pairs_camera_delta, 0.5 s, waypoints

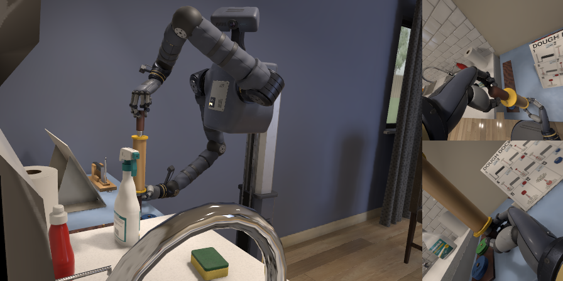R -285 220 1343, -5 20 -98, -97 -22 0, 22, tips 15 28 124, 21 65 126, 6 66 126, -11 64 121, -28 61 109. L -262 -100 1283, -6 98 17, 56 -10 82, 24, tips 15 -27 125, 24 -67 126, 6 -64 126, -10 -40 66, -21 -39 59. Base. Camera 535, 7 -98 -17

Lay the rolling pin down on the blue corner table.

R: position x=+1 y=+6 z=+2 rotation rx=+0.5 ry=+0.0 rz=-0.1 grip=-16 thumb thumb_x=+1 thumb_y=+29 thumb_z=-11 index index_x=-1 index_y=-19 index_z=-7 middle middle_x=+0 middle_y=-7 middle_z=-2 ring ring_x=+0 ring_y=-3 ring_z=-1 | L: position x=+0 y=+2 z=+0 rotation rx=-1.9 ry=+34.2 rz=+5.9 grip=-15 thumb thumb_x=+0 thumb_y=-13 thumb_z=-3 index index_x=-1 index_y=+6 index_z=-1 middle middle_x=+0 middle_y=+7 middle_z=-2 ring ring_x=+0 ring_y=+0 ring_z=-6 little little_x=+1 little_y=-1 little_z=-4 | base forward=+0 left=+0 turn_left=-0.1
